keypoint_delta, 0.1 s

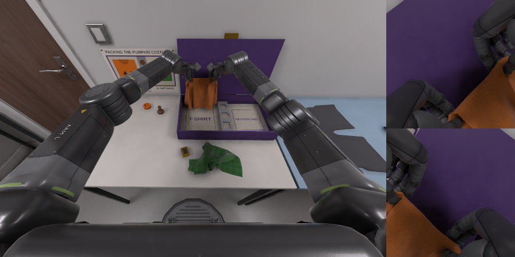R 111 420 662, -12 97 20, -26 -23 94, 0, tips 17 46 121, 23 62 126, 5 59 126, -13 52 122, -28 54 109. L -17 418 662, 13 97 20, -30 23 -93, 0, tips 20 -47 122, 20 -61 127, 4 -54 125, -12 -49 122, -28 -52 109. Base. Head 0 52. Camera 1425, 0 80 60, 100 0 0

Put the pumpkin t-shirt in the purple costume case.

R501504486499499499499500499t505532480i497472488m500485492r500500500l500500500 L500504487499501498499501498t501466478i500530486m501511494r500500500l500500500 B500500500 E501500
